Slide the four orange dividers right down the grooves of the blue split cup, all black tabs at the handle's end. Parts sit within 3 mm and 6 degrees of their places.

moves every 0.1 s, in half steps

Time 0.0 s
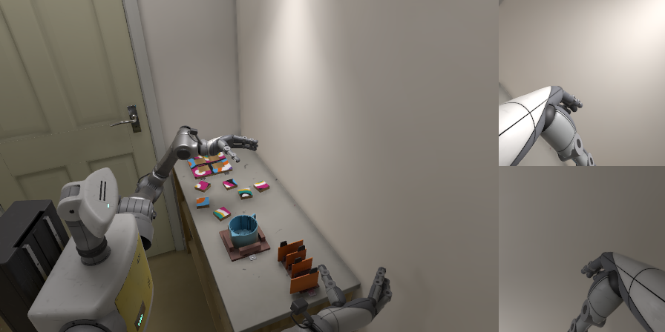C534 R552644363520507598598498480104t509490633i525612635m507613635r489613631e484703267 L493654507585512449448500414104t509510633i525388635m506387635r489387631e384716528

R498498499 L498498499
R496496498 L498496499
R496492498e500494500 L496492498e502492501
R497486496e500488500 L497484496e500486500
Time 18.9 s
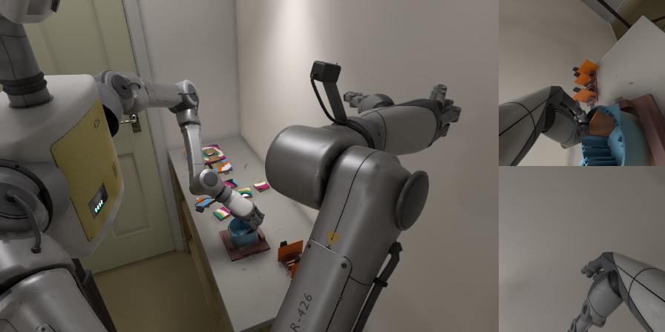C534 R552544363520507598598498480104t509490633i525612635m507613635r489613631e484603266 L497704462535588531422509562000t518453632i525440634m505440632r489433631e434609528

hold
L496504498t503487494i499507497m500506497
L496502498t500500501i500501500m500501500
L496500498t500501500i500499500m500499500r500499500
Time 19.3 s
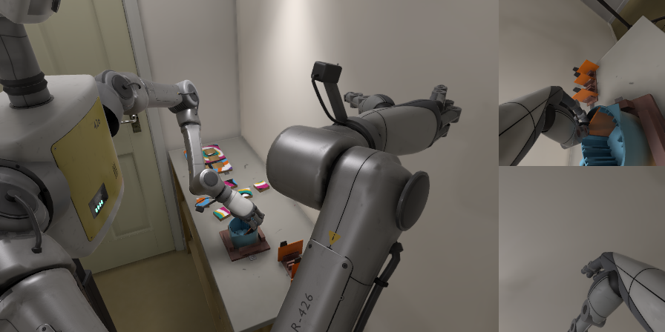C534 R552544363520507598598498480104t509490633i525612635m507613635r489613631e484603266 L497704462535588531422509562000t518454632i525439634m505439632r489433631e434609528

L496498498
L496494498t500500499i500499500m500499500r500498500
L498490499i500499500m500499500r500498500
L498478499t499505500i500495500m500495500r500495500
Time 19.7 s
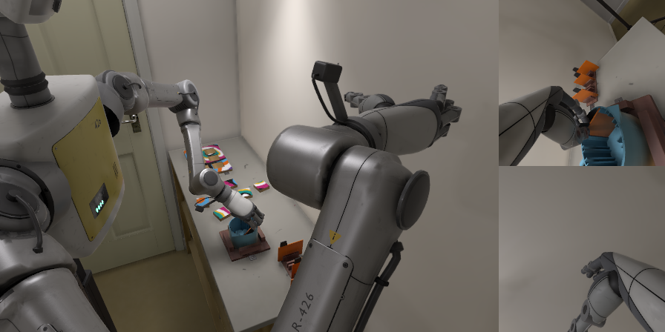C534 R552544363520508598598498480104t509490633i525612635m507613635r489613631e484603266 L497703462534589531422509562002t518456632i526437634m505438632r489431631e434609528

L499460497498502499500t498512501i500492500m500491501r500495500e507472508
L506440492497504501500t498513502i500493501m501492503r500497500e515456510
L517432484497506505500r500501500
L541450462492514512500i499499501
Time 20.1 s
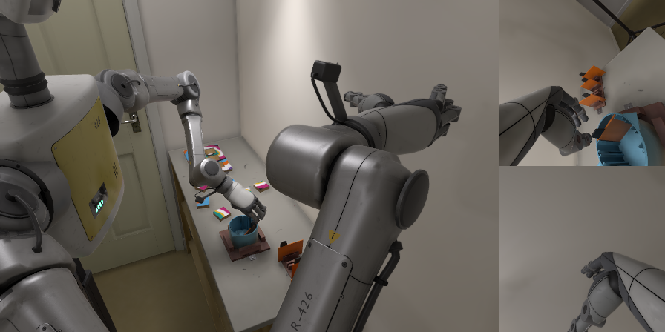C534 R552544363520507598598498480104t509490633i525612635m507613635r489613631e484603266 L499692460534589529424508564023t516468634i526429635m506429635r489427631e436601531

L564476443487524518500m500501500
L576490433486528520500m500501500
L577494431484528519500
L577496431484528519500
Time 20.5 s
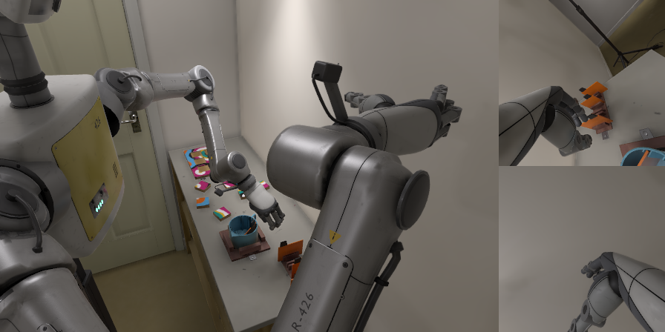C534 R552544363520508598598499480104t509490633i525612635m507613635r489613631e484603266 L514690447526596514436506577024t515469634i525429635m506430635r489429631e451596526

L577496431484528519500
L574496432486528520500
L573496434486528520500
L568498440487524518500
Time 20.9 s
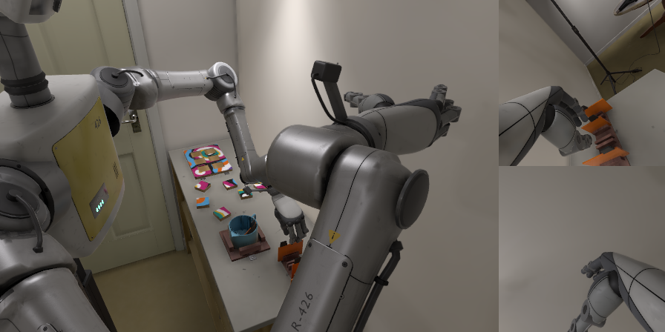C534 R552544363520508598598498480104t509490633i525612635m507613635r489613631e484602266 L530690432513599499453507588024t515469634i525429635m506430635r489429631e472590513

L559502449488520514500
L538510465491514509500
L518516482496508504500
L503512495
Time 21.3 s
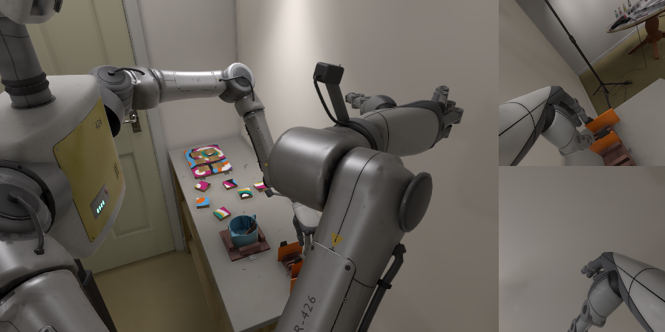C534 R552545362520507598598499480104t509490633i525612635m507613635r489613631e484602266 L539692423504600492462509592024t515469634i525429635m506430635r489429631e484588501

hold
hold
hold
hold
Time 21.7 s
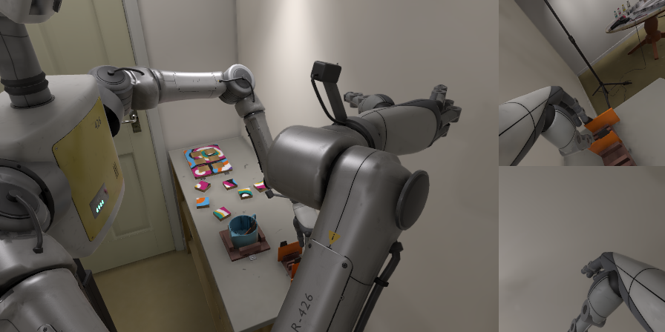C534 R552544363520507598598498480104t509490633i525612635m507613635r489613631e484602266 L539693423504600492462509592024t515469634i525429635m506430635r489429631e484588500

hold
hold
L499500502
hold
L497498501
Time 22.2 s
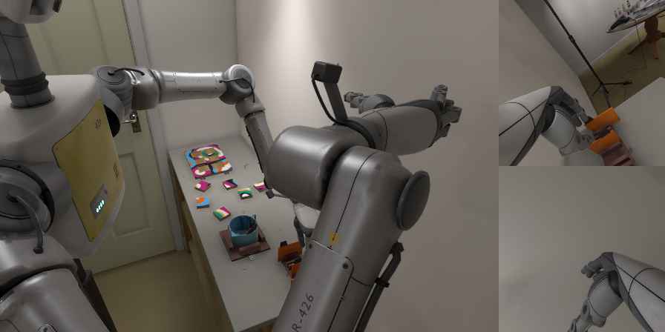C534 R552544363520507598598498480104t509490633i525612635m507613635r489613631e484602266 L539693424504600492462509592024t515469634i525429635m506430635r489429631e484589500

hold
hold
L487508496t500497500i500503500m500503500r500504500
L475520492i500502500m500501500
L471536490t501487497i500507498m500503499
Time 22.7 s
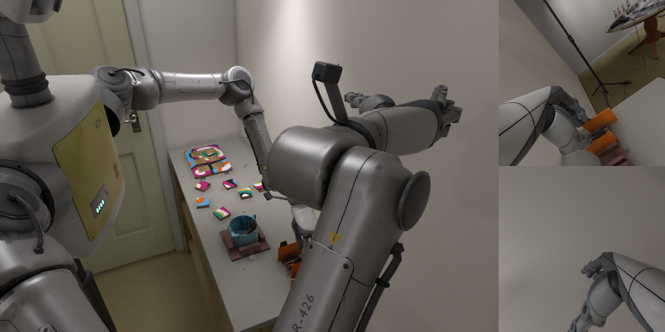C534 R552544363520507598598498480104t509490633i525612635m507613635r489613631e484602266 L537695423504600492462509592020t516467634i525431635m506431635r489432631e483591501

L477544493t500499500i500502500m500502500
L487542496t500496499i500503500
L494530499t500490497i499506499m500504499
L497516501t499503501i500499500m500499500
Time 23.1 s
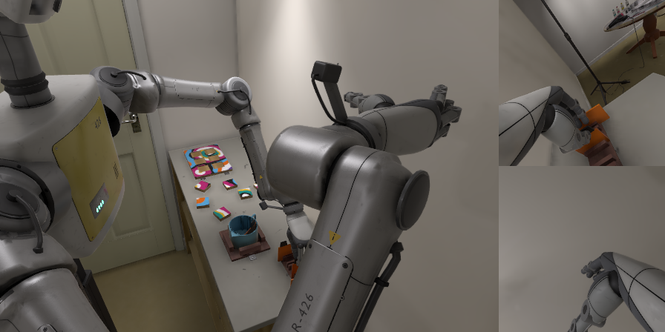C534 R552544363520508598598498480104t509490633i525612635m507613635r489613631e484602266 L534704422504600492462509592010t517460633i524436635m506434635r489433631e481599500

L498504499500500500500t500497499i500503499m500502499
Lt498508502i501496501m500499501
hold
L497498501t500498502i499509498m500507500
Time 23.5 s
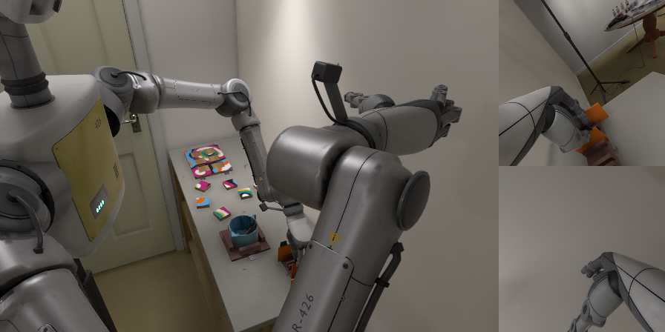C534 R552544363520507598598498480104t509490633i525612635m507613635r489613631e484602266 L534704422504600492462509592013t516463633i525435635m506434635r489433631e481600500

Lt504478493i499513495m499512494
Lt505477493i498513495m499512494
Lt505474488i498512494m499512493
Lt506471484m500512493
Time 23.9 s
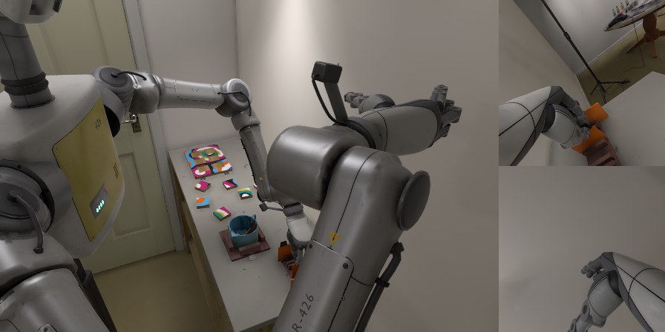C534 R552544363520507598598498480104t509490633i525612635m507613635r489613631e484602266 L534704422504600492462509592000t518456633i524442633m505442632r489433631e481600500

Lt506471484
hold
hold
hold
hold
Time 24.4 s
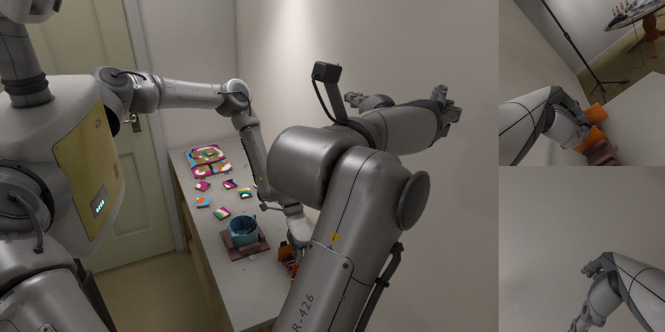C534 R552544363520507598598498480104t509490633i525612635m507613635r489613631e484602266 L534704422504600492462509592000t518455632i524442633m507442632r489433631e481600500

L497480501
L497460501
L498438499
L496424500
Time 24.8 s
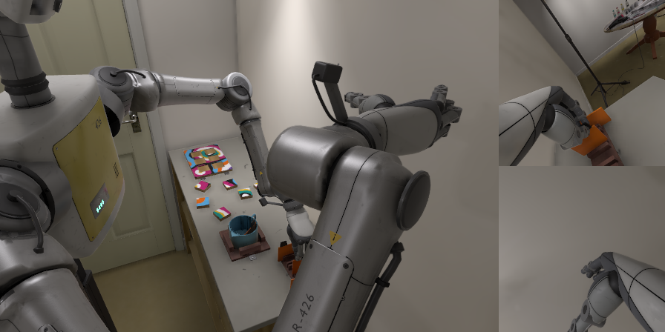C534 R552544363520507598598498480104t509490633i525612635m507613635r489613631e484603266 L534697422504600492462509592000t518455632i524441633m507442632r489433631e482593501

L495416502500502500500
L490416506499508502500
L481420515499524502500
L469432522500540500500e510418494
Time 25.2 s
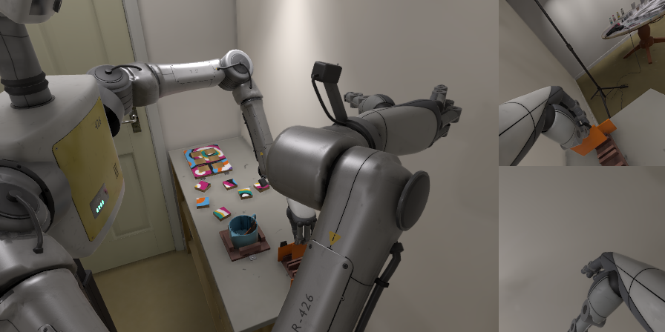C534 R552544363520507598598498480104t509490633i525612635m507613635r489613631e484603266 L532680423504600491469509595000t518455632i524441633m507442632r489433631e483576504

L460456531500552500500
L454482538500558500500
L453496539499560502500
L453500537501562503500e513492484
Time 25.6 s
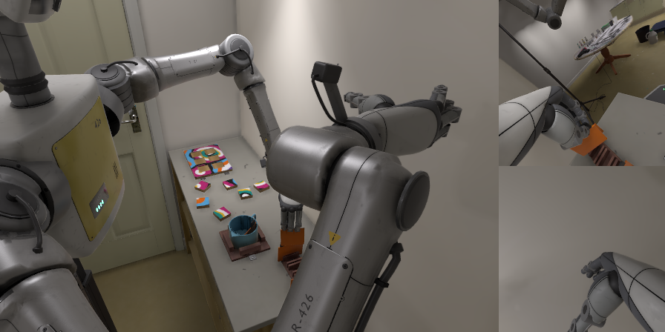C534 R552544363520507598598498480104t509490633i525612635m507613635r489613631e484602266 L523674430501599490508510599000t518455632i524441633m507442632r489433631e484566503

L451500536502562501500e512502486
L450500538502562501500e504514496
L448498537499562502500e504516496
L447502538501562503500e505518494
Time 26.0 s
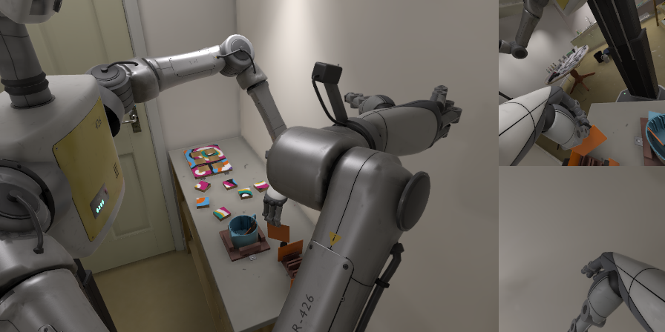C534 R552545363520507598598498480104t509490633i525612635m507613635r489613631e484603266 L513674437497599490551510586000t518455632i524441633m507442632r489433631e484567503

L454500538502562501500
L456502538502562501500e511512487
Re498498504 L464498540499562502500e512510486
L471500544501562503500e517506479
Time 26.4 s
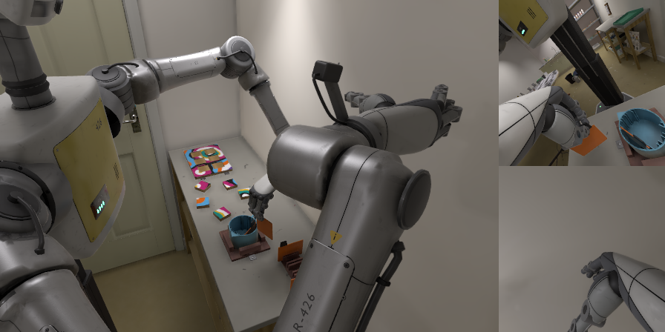C534 R552544363520507598598498480104t509490633i525612635m507613635r489613631e484602266 L504674446494599492583510555000t518455632i524441633m507442632r489433631e485568502

L475502546501562503500e519502476
L477502546502562501500
L475500546502562501500e510502489
L474498543502562501500e507502490
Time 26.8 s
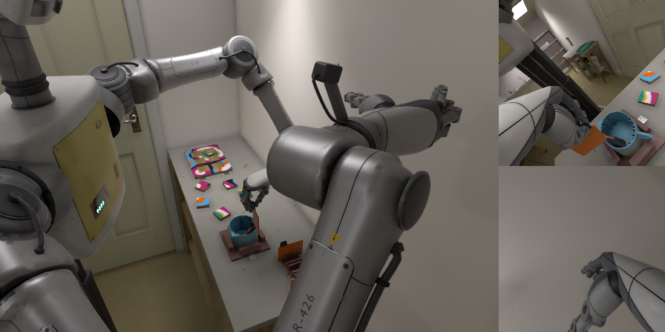C534 R552544363520507598598498480104t509490633i525612635m507613635r489613631e484602266 L499674455491599495599510514000t518455632i524441633m507442632r489433631e487567500

L468500542501560503500e508496488
L461500541501562503500e509488487
L462496539501562503500e506488492
L461502537502560501500e499504502
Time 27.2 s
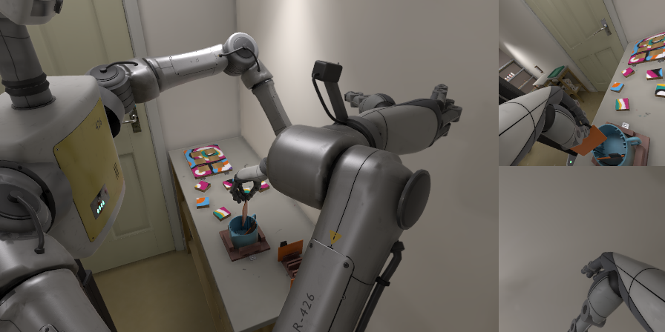C534 R552544363520507598598498480104t509490633i525612635m507613635r489613631e484603266 L492674464489599499595510470000t518455632i524441633m507442632r489433631e487565499

L463510533502554501500e501508498
L468520529502546501500e507510490
L482526518502528501500e511514487
L492528507500512500500e511518487
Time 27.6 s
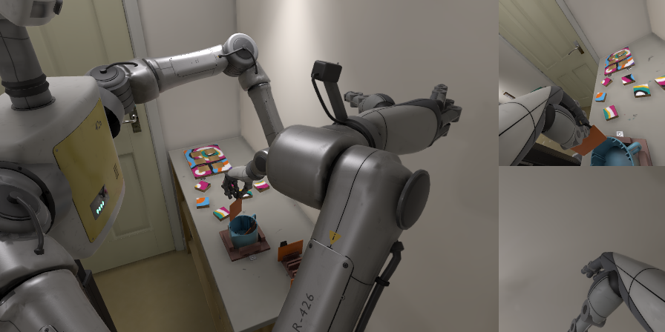C534 R552544363520507598598498480104t509490633i525612635m507613635r489613631e485603266 L486677470490599503581510442000t518455632i524441633m507442632r489433631e487566499

L495520502
hold
hold
hold
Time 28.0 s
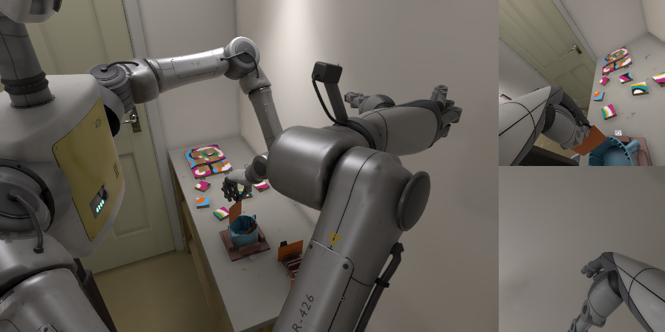C534 R552544363520507598598498480104t509490633i525612635m507613635r489613631e484603266 L486680470490599503580510441000t518455632i524441633m507442632r489433631e488567498

hold
L496502500504500497500
L495504502508500493500
L493510501508500493500
L496514500507500495500e504522496
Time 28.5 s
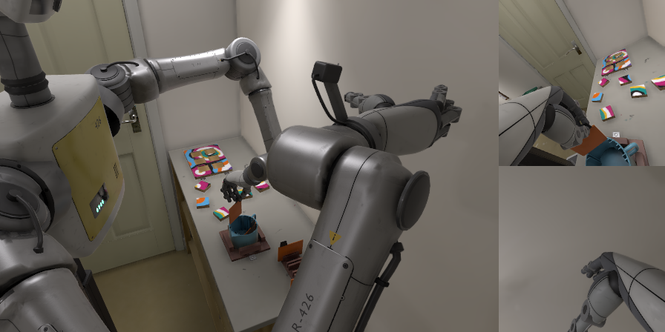C534 R552544363520507598598498480104t509490633i525612635m507613635r489613631e484603266 L486681471493599507580510441000t518455632i524441633m507442632r489433631e489568496

Re503502504 L496516498e499530502
L497516501e498528504
Re501500503 L497512501e499518502
L497508501
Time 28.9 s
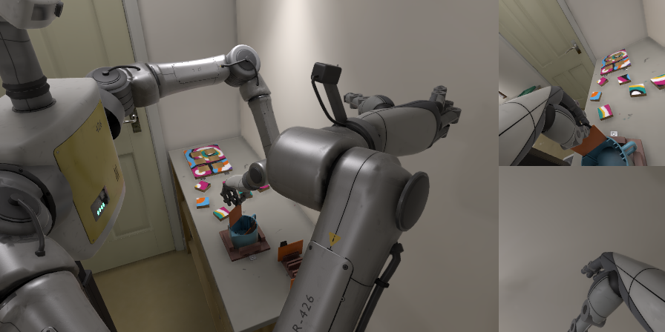C534 R552545363520508598598499480104t509490633i525612635m507613635r489613631e485603266 L485685471494599509580510442000t518455632i524441633m507442632r489433631e488573497

hold
hold
hold
hold
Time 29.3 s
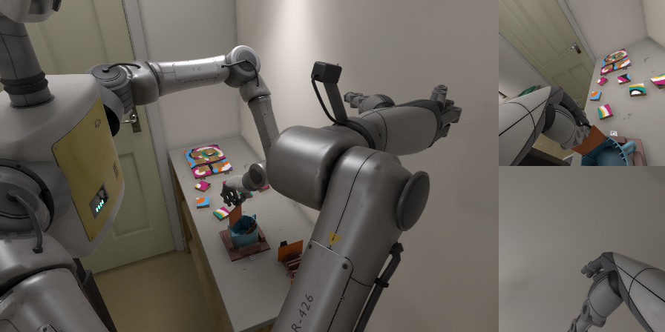C534 R552544363520507598598498480104t509490633i525612635m507613635r489613631e484603266 L485686471494599509580510442000t518455632i524441633m507442632r489433631e489573497

L498506499
L496516498499502497500
L496528498
L496536500
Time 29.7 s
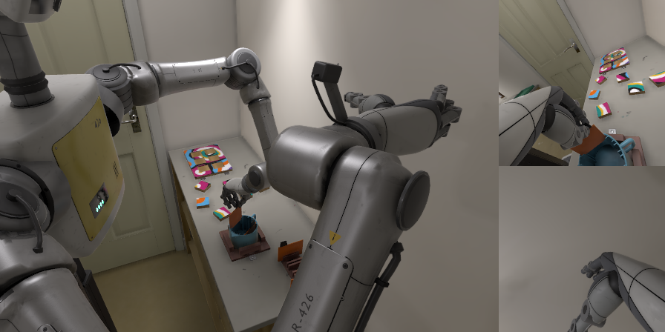C534 R552544363520507598598498480104t509490633i525612635m507613635r489613631e484602266 L485689470495599509580509441000t518455632i524441633m507442632r489433631e489576496

L497544501
L498546499
L496548498
L496546498
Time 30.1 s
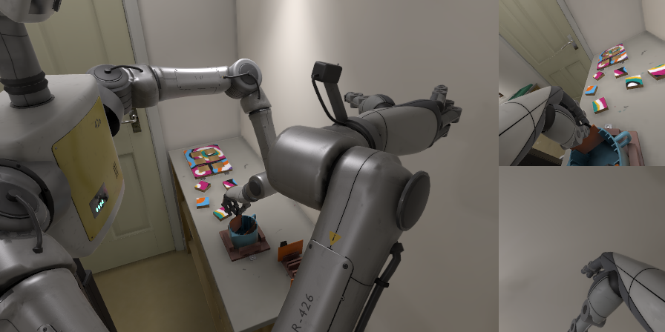C534 R552544363520507598598498480104t509490633i525612635m507613635r489613631e484603266 L485698470495599509580510441000t518454632i524441633m507442632r489433631e490583494

L497540501
L497530501
L498518499
hold
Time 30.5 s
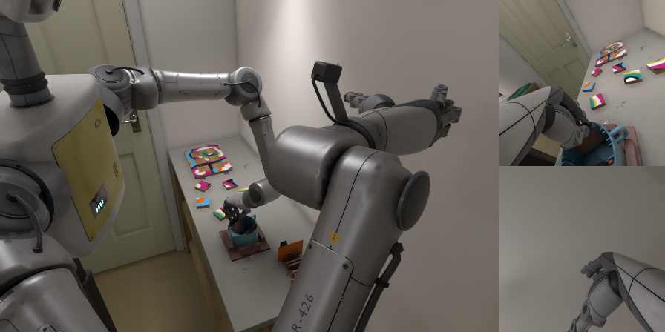C534 R552544362520507598598498480104t509490633i525612635m507613635r489613631e484602266 L485703470495599509580510441000t518454632i524441633m507441632r489433631e490588492

L496508500
hold
Lt504479490i498511496m499509496
L497506501t501493498i499504499m500503499
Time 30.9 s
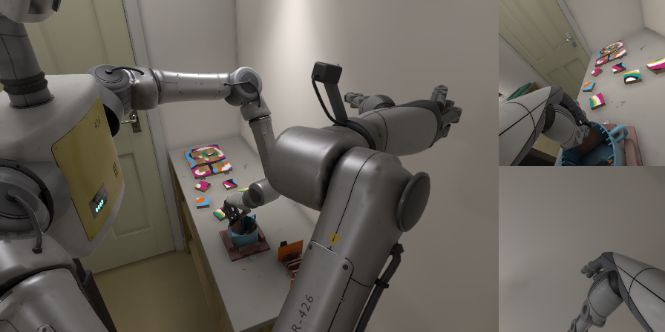C534 R552544362520507598598498480104t509490633i525612635m507613635r489613631e484603266 L485703470495599509580509441000t518454631i524440634m507441632r489433631e490588492

L498502499t500501500i501500500m501500500
Li501500500m500500499r500499500
L498498499t500501499i500499499m500500499r500498500
L498496499m499499500
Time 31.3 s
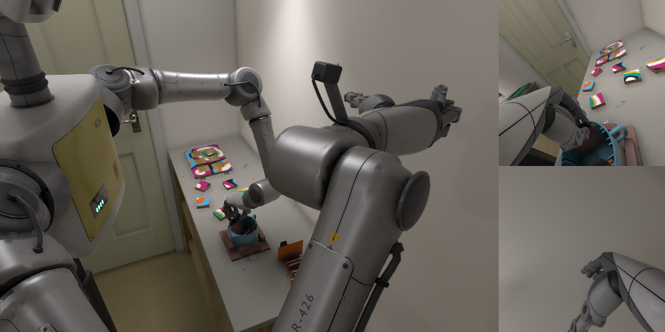C534 R552544363520507598598498480104t509490633i525612635m507613635r489613631e484603266 L485703470495599509580509441002t518456632i525438634m507440632r489431631e490588492

L501490498t500502500i500497500m500497500r500496500
R496498500 L501478498t498509501i500492501m500492501r500495500
L499462497500498500500t498511502i500490501m500490502r500496500
L503442495500492500500t498510502i500493501m500493503r500499500
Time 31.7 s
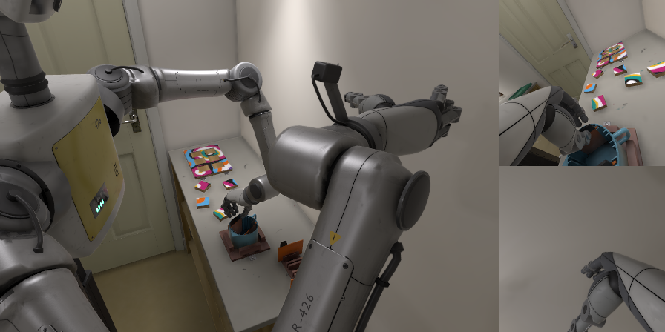C534 R552544363520507598598498480104t509490633i525612635m507613635r489613631e484602266 L486698470495599509581509442019t516465633i524430634m507431633r489427631e490584493

L510434489497484501500i500498501r500502500
L525452477492468503500
L536480464489452504500
L545496460489444504500t500501500
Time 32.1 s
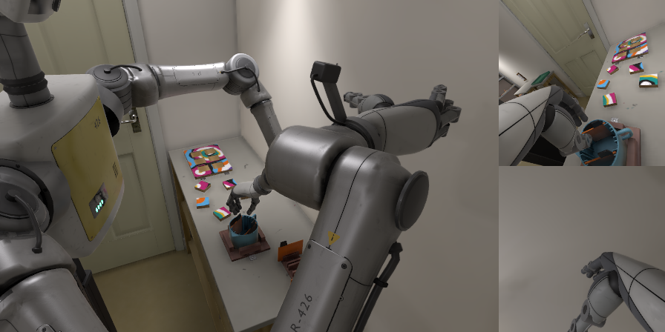C534 R552544363520507598598498480104t509490633i525612635m507613635r489613631e484603266 L492689464492600502593508465023t515468634i524429635m507429635r489429631e488580497

L546500458489442504500e494528504
L542500456487444503500e495528502
L537500454487444500500
L532500454486442497500
